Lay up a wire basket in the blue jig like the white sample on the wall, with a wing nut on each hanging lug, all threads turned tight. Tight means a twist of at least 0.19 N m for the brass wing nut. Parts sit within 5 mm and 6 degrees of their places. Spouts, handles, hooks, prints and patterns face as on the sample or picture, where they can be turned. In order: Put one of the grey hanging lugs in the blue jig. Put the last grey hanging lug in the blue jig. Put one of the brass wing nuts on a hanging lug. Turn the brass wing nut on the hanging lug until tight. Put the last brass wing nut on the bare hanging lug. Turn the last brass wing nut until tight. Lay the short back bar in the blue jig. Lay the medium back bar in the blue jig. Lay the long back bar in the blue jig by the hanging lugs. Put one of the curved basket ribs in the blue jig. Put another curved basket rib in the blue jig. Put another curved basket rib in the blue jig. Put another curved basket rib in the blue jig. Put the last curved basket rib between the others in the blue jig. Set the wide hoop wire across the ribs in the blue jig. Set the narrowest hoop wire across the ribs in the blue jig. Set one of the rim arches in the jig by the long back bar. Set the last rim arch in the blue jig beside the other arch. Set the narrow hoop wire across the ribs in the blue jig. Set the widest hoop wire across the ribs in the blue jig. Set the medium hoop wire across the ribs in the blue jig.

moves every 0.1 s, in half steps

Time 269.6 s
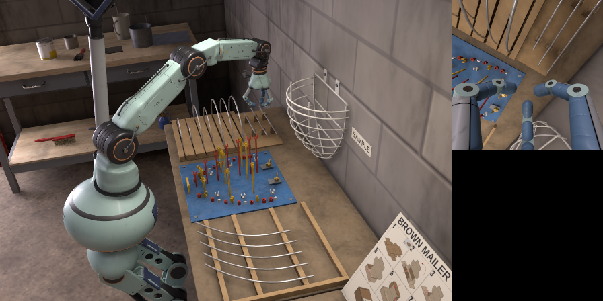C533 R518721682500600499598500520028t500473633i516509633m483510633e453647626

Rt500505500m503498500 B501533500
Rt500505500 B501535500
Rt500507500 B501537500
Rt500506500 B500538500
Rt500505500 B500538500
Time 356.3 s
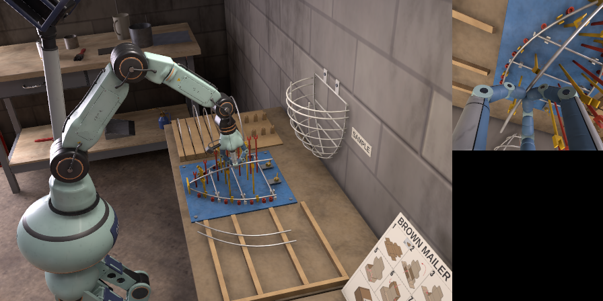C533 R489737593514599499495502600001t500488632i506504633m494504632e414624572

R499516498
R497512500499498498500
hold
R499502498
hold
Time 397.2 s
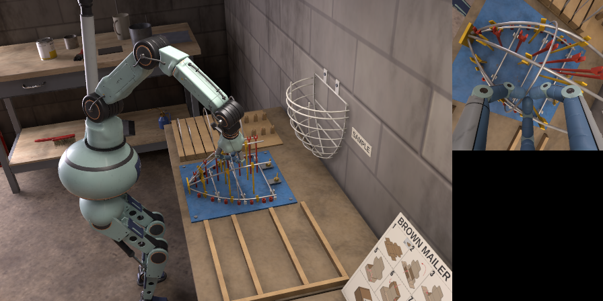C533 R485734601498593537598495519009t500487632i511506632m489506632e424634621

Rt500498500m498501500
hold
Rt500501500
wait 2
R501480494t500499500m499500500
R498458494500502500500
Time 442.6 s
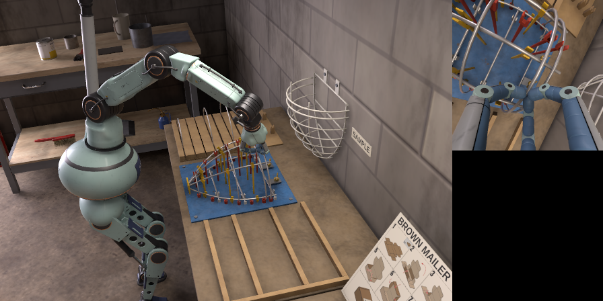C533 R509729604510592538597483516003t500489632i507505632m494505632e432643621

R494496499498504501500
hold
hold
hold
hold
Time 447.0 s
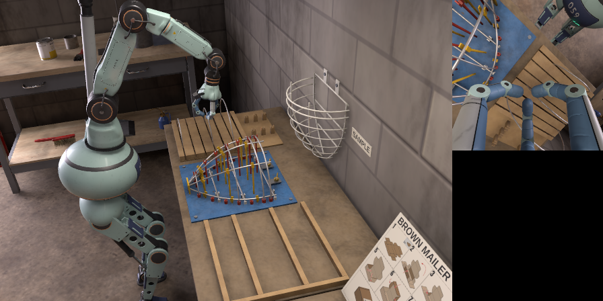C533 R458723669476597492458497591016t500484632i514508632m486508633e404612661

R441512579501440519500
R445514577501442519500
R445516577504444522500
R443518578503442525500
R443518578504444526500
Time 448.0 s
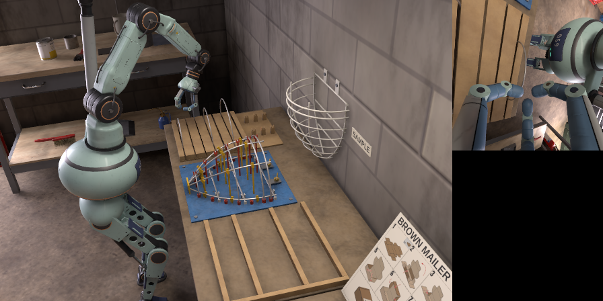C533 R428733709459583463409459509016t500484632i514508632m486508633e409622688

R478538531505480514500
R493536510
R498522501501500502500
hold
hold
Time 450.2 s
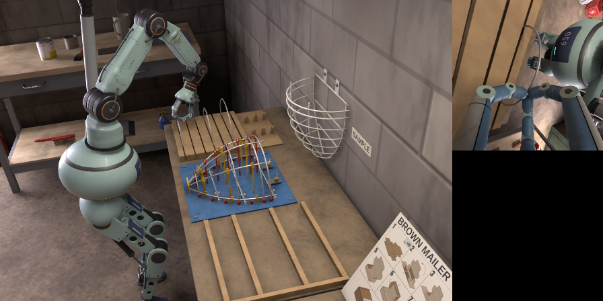C533 R422746711455581461413451500003t500490633i508505633m492505633e413629695

Rt500502499i498498498m502498498
Rt500506497i496497495m504497495
hold
Ri496497496m505497496
hold
hold
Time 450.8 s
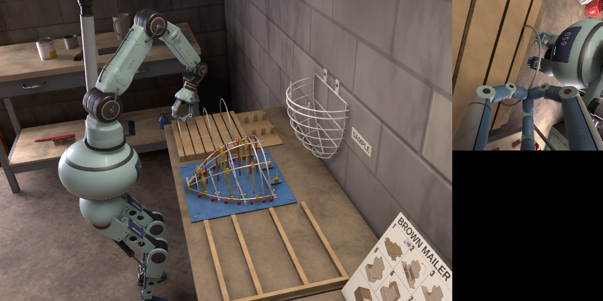C533 R422746711455581461413451500001t500491632i507505632m493505633e413629695

R500482500
R500462500500502500500
R499452496499504498500
R499450488498508494500
R496454464497522482500
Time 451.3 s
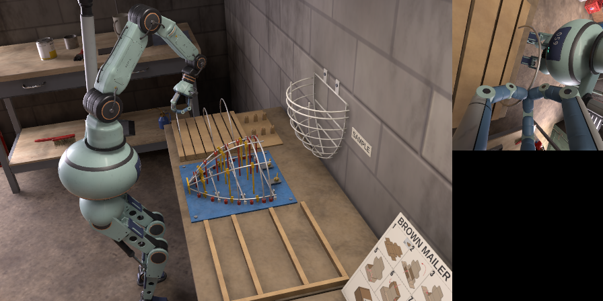C533 R422737710456581462411454503001t500491632i507505632m493505633e409623690

R491460437495538469500
R495464417495550462500
R498472412493556460500
R503476412496562461500
R507480411499564461500
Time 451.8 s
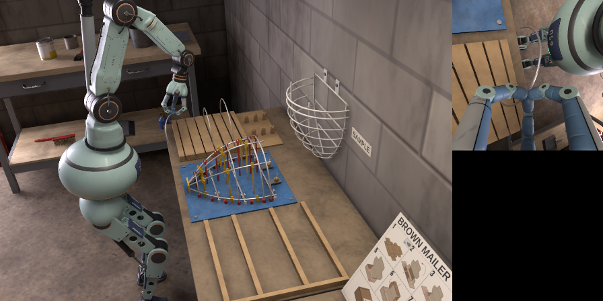C533 R422728687473594478416488552001t500491632i507505632m493505633e392608668

R512482410501566464500
R513484409504568465500
R517486411507566468500
R520488412509568471500
R524490411513570473500
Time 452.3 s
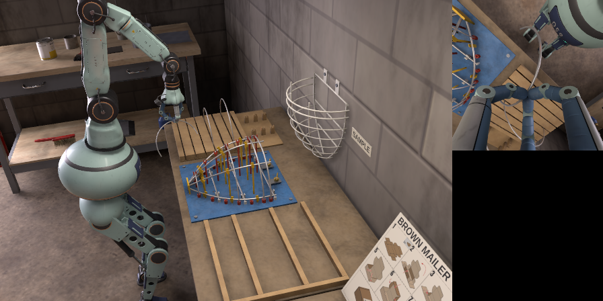C533 R425725665492599494457502590001t500491632i507505632m493505633e371602655

R527490411517570475500
R530492412519568479500
R533494412522570482500
R538496413524568485500
R539498415525566487500
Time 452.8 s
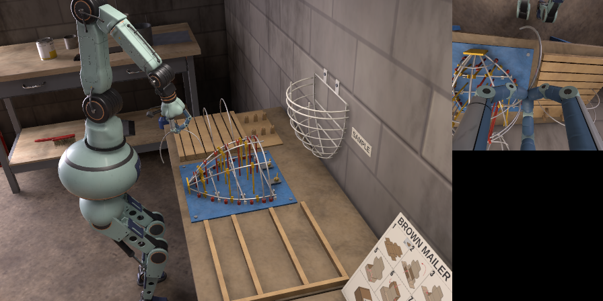C533 R435723640515598515526482595001t500491632i507505632m493505633e368601658

R541500416529566489500
R544502414533566491500
R547506414535564494500
R549508418538562495500
R551512424540558498500
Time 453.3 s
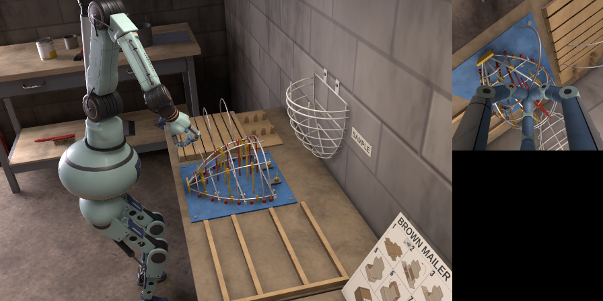C533 R448724618535588531571453552001t500491632i507505632m493505633e385605645

R554516424542556500500
R556526427543554501500
R554534434541548502500
R540544453530534503500
R524548475516518501500
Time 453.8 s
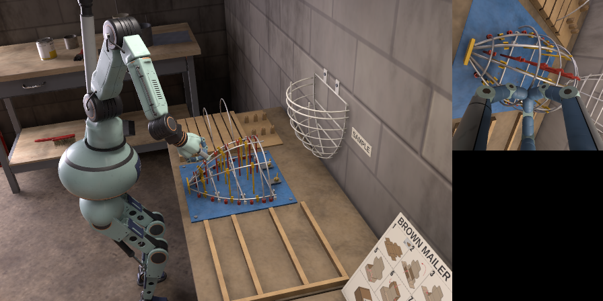C533 R460731602548577542584446504001t500491632i507505632m493505633e401616623

R511544492507508500500
R502532499
R498516501
hold
hold
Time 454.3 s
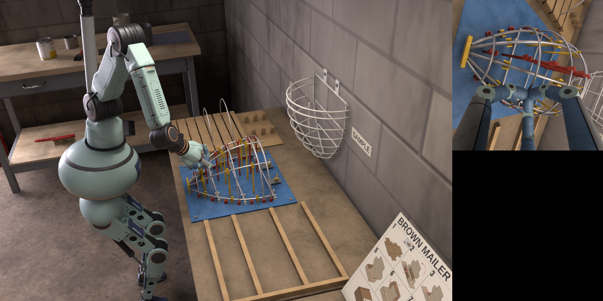C533 R462738601549576543584446499001t500491632i507505632m493505633e405620617

R500500500
hold
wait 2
R501508502498500504500
R504516502496500508500
R504522502
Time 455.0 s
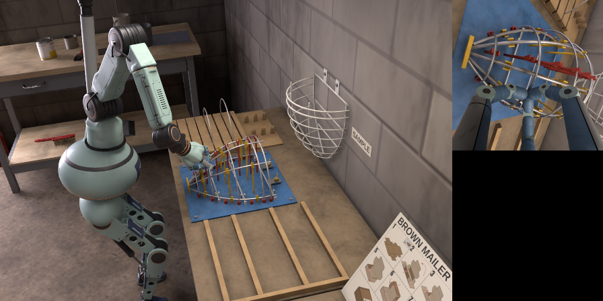C533 R462741601547578542586449500001t500491632i507505632m493505633e406621618

R500524500
R499522498
R500518500
R500510500
hold
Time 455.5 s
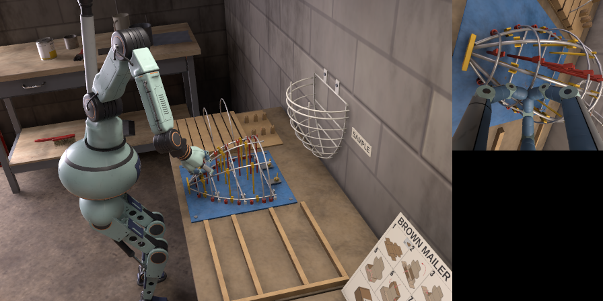C533 R462745601547578542586449500001t500491632i507505633m493505633e408623615

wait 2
Rt500503498i497497497m504497497
Rt500500499i500499498m500499498
Rt500496500i504501500m496502500
Rt500495500i506502500m494503500
Rt500495501i506502501m494503501
Ri503502500m497501500
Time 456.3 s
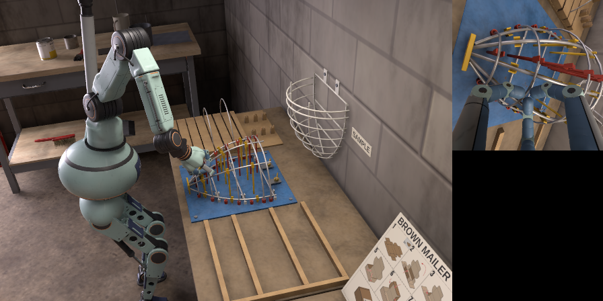C533 R462745601547578542586449500011t500486632i512507632m489507632e408623615

Rt500499500i501501500
hold
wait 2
R493482493t500499500i501500500m499501500
R487462492498498501500
R495446516498498504500
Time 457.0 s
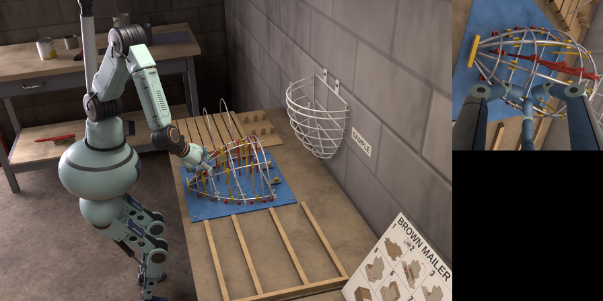C533 R460740601546579541586449501015t500484632i514508632m487508632e406621617

R509438550499498508500
R520444582497496512500
R525456600496494515500
R527464606497494517500
R526468612497494517500
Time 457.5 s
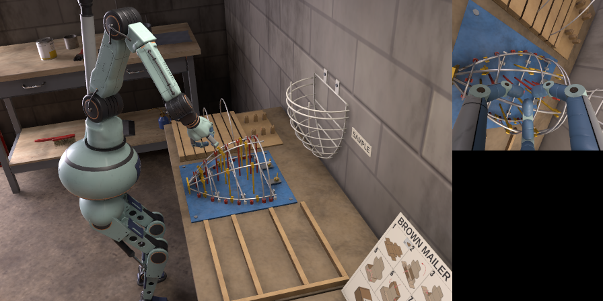C533 R466727625534585540592461506015t500484632i514508632m487508632e400611636

R526472612497494517500
R526474612497494517500
R527478609497494517500
R528480613497496517500
R526484612497496517500
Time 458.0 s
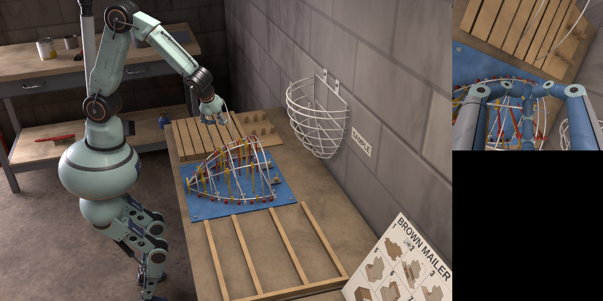C533 R473721655517591537596477512015t500484632i514508632m487508632e398609649

R528486613497494517500
R528490611497494517500
R529492615497496517500
R527496616497496517500
R527502609497494517500
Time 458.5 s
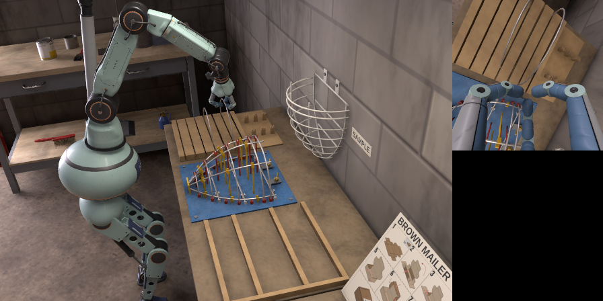C533 R481719686501594534598493518015t500484632i514508632m487508632e406613658

R524512594498496514500
R518522576498498511500
R511532546500498507500
R503534515
R500520500
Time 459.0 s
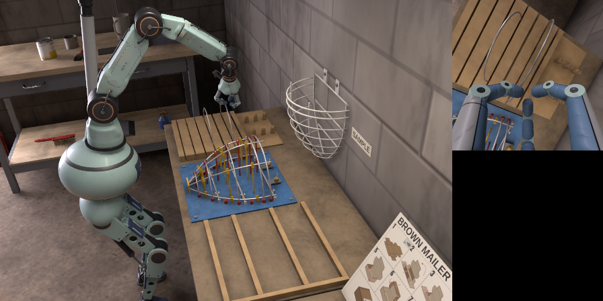C533 R484726699492594532598501520015t500484632i514508632m487508632e416620665

R499506498
R500500500
hold
hold
R495516504500500497500
R490532510500500493500
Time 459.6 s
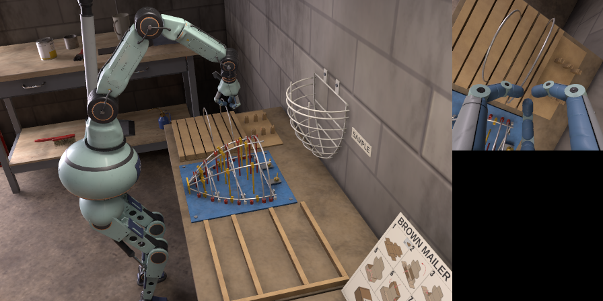C533 R484726699493594533598500520015t500484632i514508632m487508632e417621665

R491534511501500494500
R495528511
R499516506
hold
hold
Rt500505500i496498500m504497500
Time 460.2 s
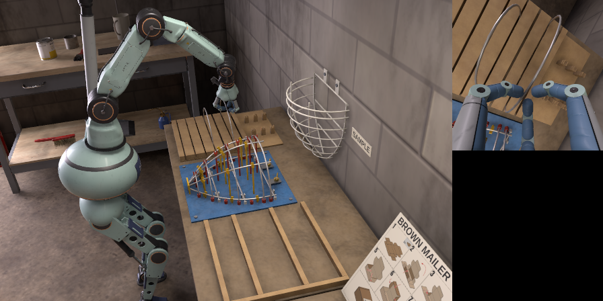C533 R482733702496594533598497520015t500484632i514508632m487508632e418622666

hold
Rt500505500i496498500m504497500
Rt500504500i496498500m504498500
Rt500499500i496498500m504498500
Ri496497500m504497500
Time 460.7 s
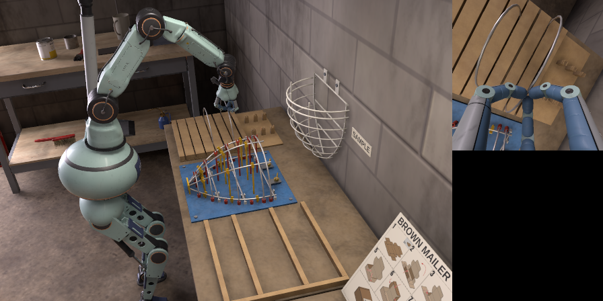C533 R482733702496594533598497520004t500489633i509505633m492505633e418622666

Ri495497500m504497500
Rt500502499i498499498m502499498
Rt500506497i495497495m505497495
Rt500509495i491495491m509495491
Rt500506496i493496494m507496494
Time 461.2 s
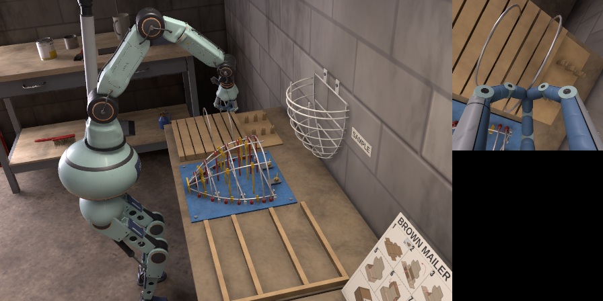C533 R482733702496594533598497520001t500490632i506504632m494504632e418622666

Rt500503498i497498497m504498497
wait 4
R500502503
hold
R500502500
hold
hold
R500484500
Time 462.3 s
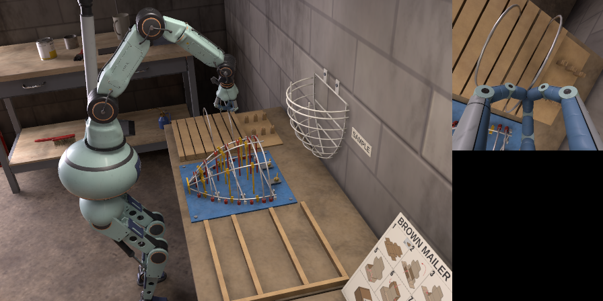C533 R482733702496594533598497520001t500490632i506504631m494504632e418622666

R500464500
R500450500
R500446497
R502438489
R504428478
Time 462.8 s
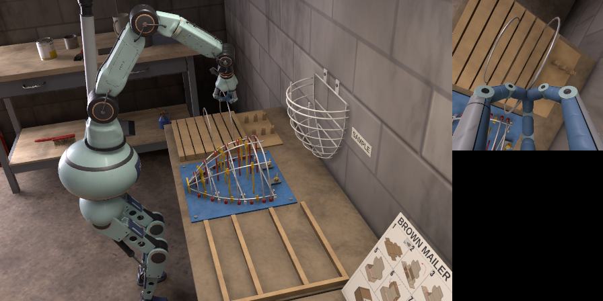C533 R482720701496594533598497520001t500490632i506504632m494504632e412617664

R507418455502500499500
R511410433
R514412413503498500500
R514424403503498500500
R518436395504500499500
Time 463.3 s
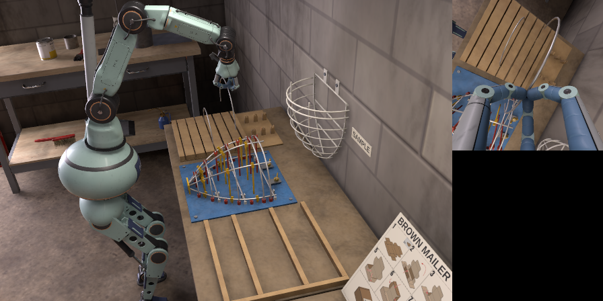C533 R485699684497594535598496520001t500490632i506504632m494504632e405612657

R517446391
R518454386502498499500
R519462383503498498500
R519474380
R519486380502498499500
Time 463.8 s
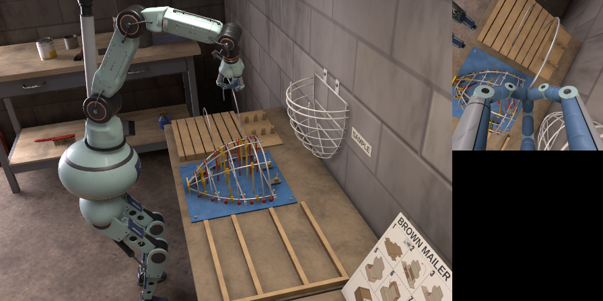C533 R490685651498592538598494521001t500490632i506504632m494504632e408614647

R519498380502498499500
R520510377503500498500
R518528381503500498500
R515546388502498499500
R515566401502498499500
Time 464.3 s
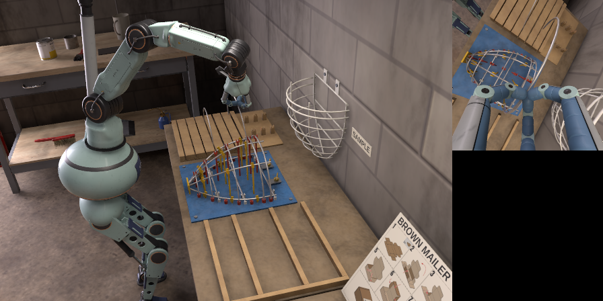C533 R494690618499591541597492522001t500490631i506504632m494504632e418624632

R513586416502500499500
R510604439
R506610461
R505598479500500500500
R501576492
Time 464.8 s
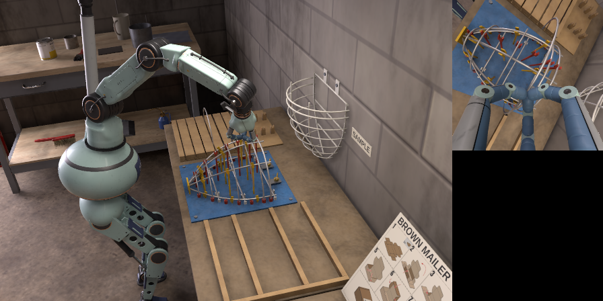C533 R497714603499591542597491522001t500490631i506504632m494504632e427637621

R499554498499500498500
R498534501
R501516502
hold
hold
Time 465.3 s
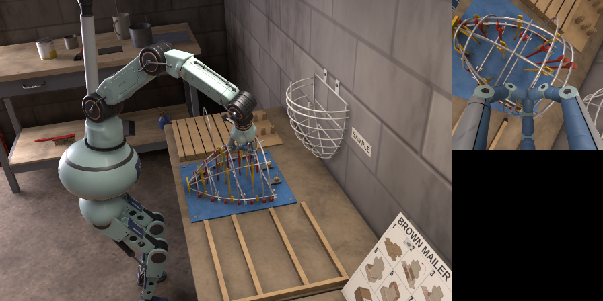C533 R497725603499591542597491522001t500490631i506504632m494504632e428639620

hold
hold
hold
R497506500495504504500
R496512501490508507500
R498520501492506506500
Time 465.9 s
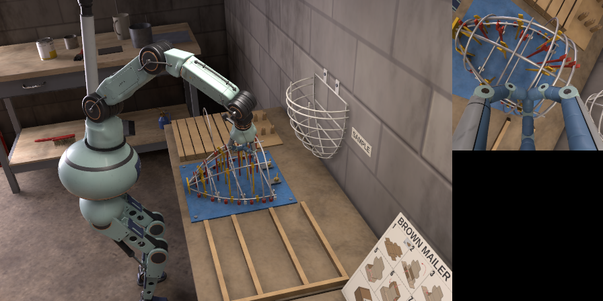C533 R496726603498592539598494519001t500490631i506504632m494504632e428638621

R500526500
R499526498
R499518498
R500510500
hold
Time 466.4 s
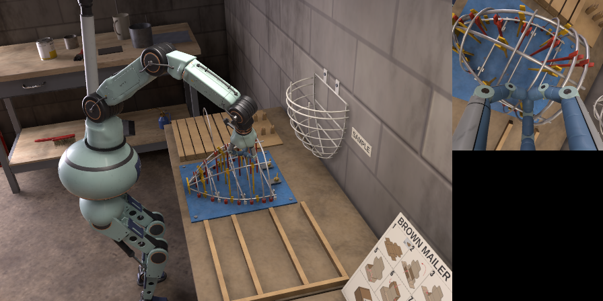C533 R496732603498593538598495519001t500490631i506504632m494504632e430640621

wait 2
Rt500502499i498498498m502498498
Rt500499500i501500499m499500499
Rt500496501i505502501m495502501
Rt500496501i506503501m494503501
Rt500496501i506503501
Ri503501500
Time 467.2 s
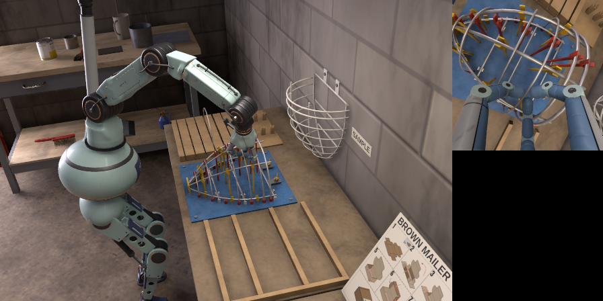C533 R496732603498593538598495519012t500485633i512507632m488507633e430640621

Rt500499500
hold
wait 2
R501480494t500499500i501501500m498501499
R498458494499498498500
R492448516495484494500m499501500
